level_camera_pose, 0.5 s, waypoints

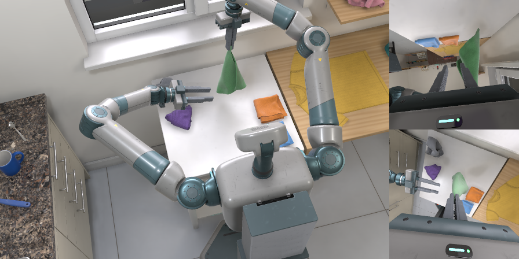R 35 1355 1228, -11 99 -13, 90 15 40, 3. L -63 1545 1127, 92 34 21, -22 0 97, 40. Base. Camera 2536, -7 85 52, 100 8 0
R509839557489599487590515540003 L484886532592534521478500597040 B500500500

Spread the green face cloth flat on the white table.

R509839557489599487590516540004 L484886532592534521477500597040
